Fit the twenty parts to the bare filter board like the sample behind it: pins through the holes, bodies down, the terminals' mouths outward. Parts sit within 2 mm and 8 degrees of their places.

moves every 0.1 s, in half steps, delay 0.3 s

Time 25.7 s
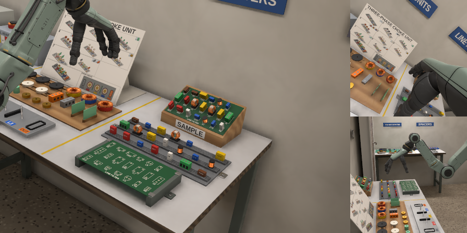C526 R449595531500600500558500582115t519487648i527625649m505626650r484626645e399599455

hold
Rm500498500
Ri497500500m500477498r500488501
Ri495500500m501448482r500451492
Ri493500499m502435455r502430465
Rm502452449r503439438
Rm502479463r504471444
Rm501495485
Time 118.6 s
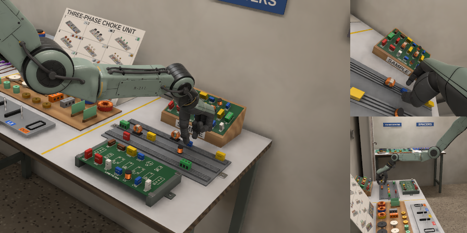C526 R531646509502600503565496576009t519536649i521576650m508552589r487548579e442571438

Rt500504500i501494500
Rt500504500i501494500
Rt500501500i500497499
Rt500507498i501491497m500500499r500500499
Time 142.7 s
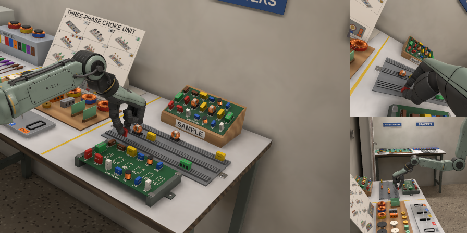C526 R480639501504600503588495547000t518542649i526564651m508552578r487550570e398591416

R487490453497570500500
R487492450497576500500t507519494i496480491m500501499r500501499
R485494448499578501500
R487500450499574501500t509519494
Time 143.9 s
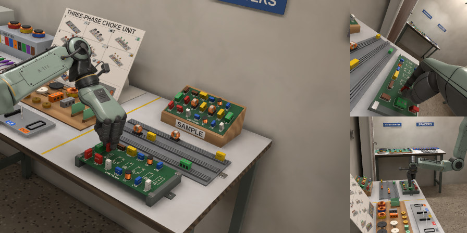C526 R473639477504600497574495433000t522541649i522564651m508554576r487551567e400590423

Rt503521493
hold
hold
R501500499500490500500
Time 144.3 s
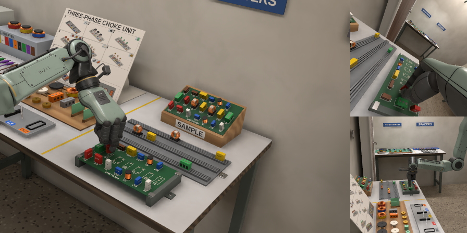C526 R473640477503600496574495433000t525542649i522565651m508554576r487551567e400590424

R503500497501480501500
R502500496504470502500t501520493i503480492
R500500494506460500500
R499500496506462500500
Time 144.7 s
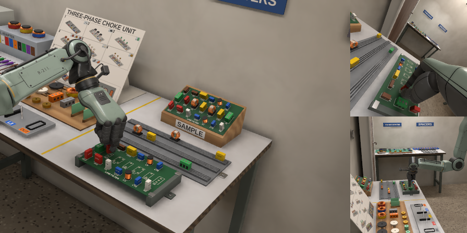C526 R473640477503600497581496441000t524542649i522565651m508554576r487551567e399591421

R500500497504472502500
R501500499503484500500
R501500499501492499500
R501500499500496500500
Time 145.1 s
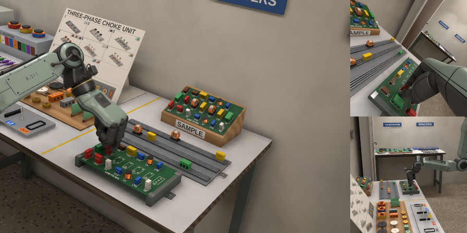C526 R473640476502600501592498461000t523542649i522565651m508554576r487551567e394592413

Rt501519493i504479492
R500500500
hold
hold
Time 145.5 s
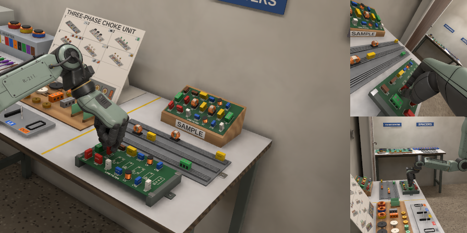C526 R473640476502600501594499465000t523542649i522566651m508554576r487551567e393592411

R499502501
R499504501499500501500
R500506503
R501508501
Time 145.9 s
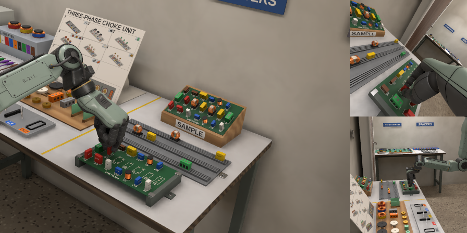C526 R473640476502600501594499465000t522543648i524566651m508554576r487551567e393592412

R500508500
R499508499
R500508500
hold
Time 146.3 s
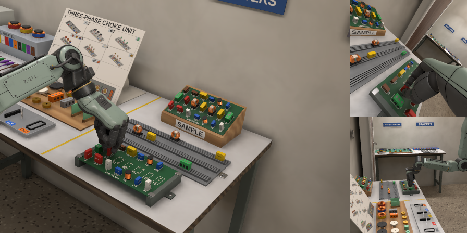C526 R473641477502600501594499465000t521543648i524566651m508554576r487551567e394592412

R499508501
hold
hold
R500502500
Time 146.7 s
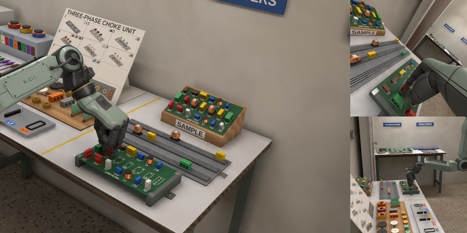C526 R473641477502600501594499465000t521543648i524566651m508554576r487551567e394592412

R500494500
R499494501497506500500
R499496501496516498500
R497498503493526498500
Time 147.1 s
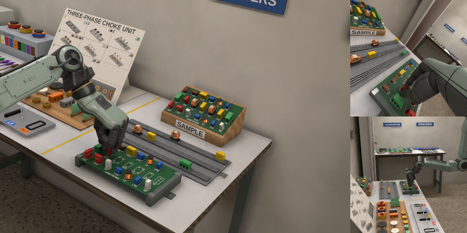C526 R473640476502600501593499464000t521543648i524566651m508554576r487551567e394592412

R497498503492532497500
R500498503492530497500
R500498503493522498500
R499498501496514501500
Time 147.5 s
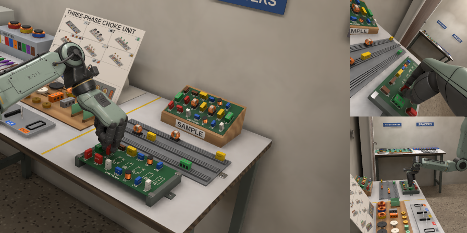C526 R473640477503600496586495449000t521543648i524566651m508554576r487551567e397591418

R500498500499508501500
R500500500
hold
hold
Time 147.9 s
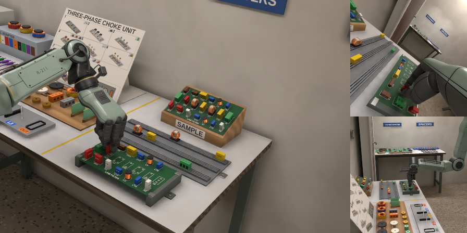C526 R473640477503600492579493439000t521543648i524566651m508554576r487551567e400590423

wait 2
R499502499500496494500
R499504499501494489500
R499506499500496492500
R499508499t503517495i502477492
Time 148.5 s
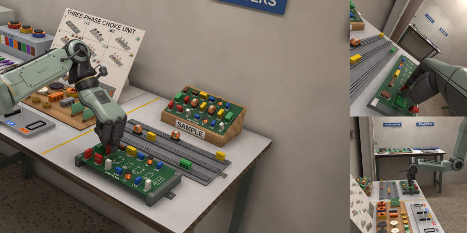C526 R473640477505600492579492440000t521543648i524566651m508554576r487551567e399590423

R500508500
R500508500
hold
hold
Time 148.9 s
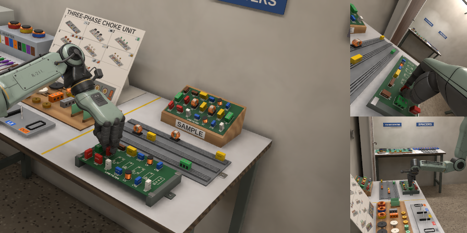C526 R473641477508599493580489441000t521542649i523565651m508554576r487551567e398591421

hold
R500504500t502515496i502485495
Rt501505499i501495499
Rt500499500i500501500
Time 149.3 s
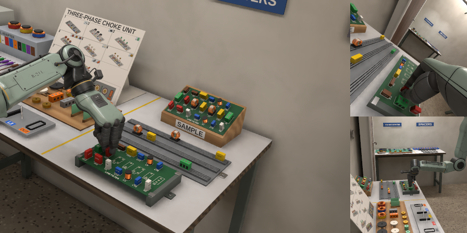C526 R473642477509599493580489441000t521541649i523564651m508554576r487551567e398591421

hold
Rt500499500
R500502500i499502500
Rt500498499i499505500
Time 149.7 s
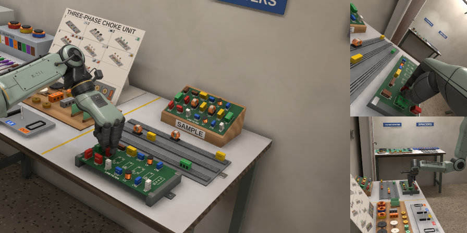C526 R473642477508599493580489441002t520539649i523564651m508554576r487551567e398591421

Rt500495499i498512499m500499504r500499503
R500496500t500495499i498519500m500498508r500497507
R500488500t499497500i498515499m500498509r500498509
R500478500t499500500i499502499m500500505r500498508
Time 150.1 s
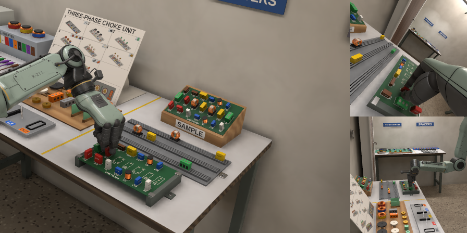C526 R473642477508599493580489441007t520535649i522569651m508553578r487551569e398591421

R500472500t499503500m500501504r500500505
R500482500t500504500i501494500m500500503r500500503
R500494500m500499504
Rt500503500i500498500m500500503r500500501
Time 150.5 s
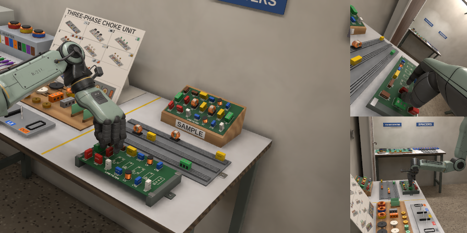C526 R473638477508599493580489441012t519534649i521577650m508553585r487548578e398591421

hold
R501500501t500499500i500502500
R511492503500494500500t500495500i499505500
R525484504500488500500
R545484508499476501500
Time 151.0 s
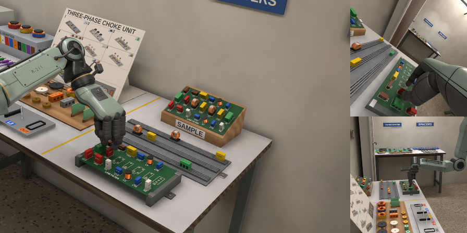C526 R473637477508599493580489441006t520538649i521574650m508552589r487548579e398591421

R564488514497464503500
R584494518497456503500i500501500
R598496521498448504500
R605498523497444503500
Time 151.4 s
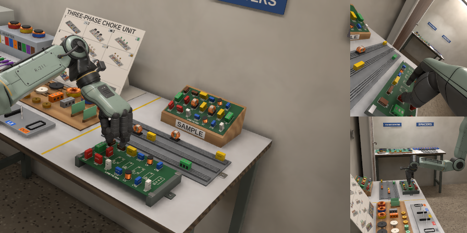C526 R482634479508599493589490457013t519533649i520579650m508553589r487548579e400590422

R605502520496444501500
R604504522499446501500
R604506522499446501500
R602508523497446500500
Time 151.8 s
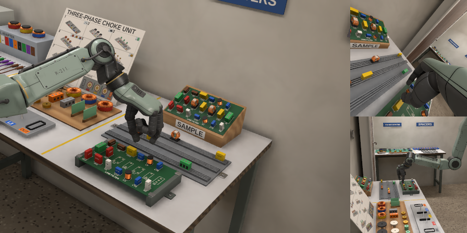C526 R502634483507599493599492491014t519533649i520579650m508553589r487548579e409589425

R599508523496446498500
R594510520497450497500
R586512517499454499500
R576512515499458499500
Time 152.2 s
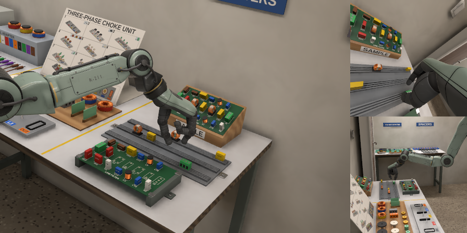C526 R527636489508599492593495537014t519533649i520579650m508553589r487548579e425583430

R567512514499464499500
R559514514499470499500
R549514512499474499500
R538516509500478500500
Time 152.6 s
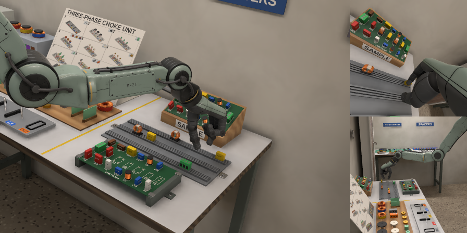C526 R543638492511599493578496562014t519533649i520579650m508553589r487548579e443573434

R525514504501486499500
R513510502501494499500
hold
hold
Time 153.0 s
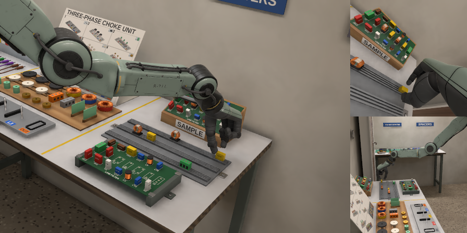C526 R554642494513599494565497576014t519533649i520579650m508553589r487548579e456561437

R497502500
hold
hold
hold
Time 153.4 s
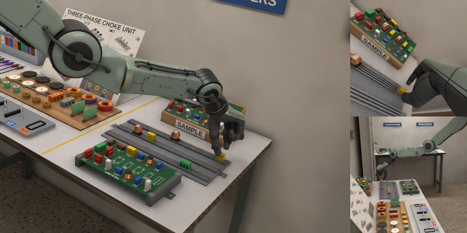C526 R554642494513599494565496576014t519533649i520579650m508553589r487548579e457560437

R499512501500498500500t500503500i500497500
R497522500t500505500i501494500
R499520499t500505500
R500512500501500499500t500504500i501494500
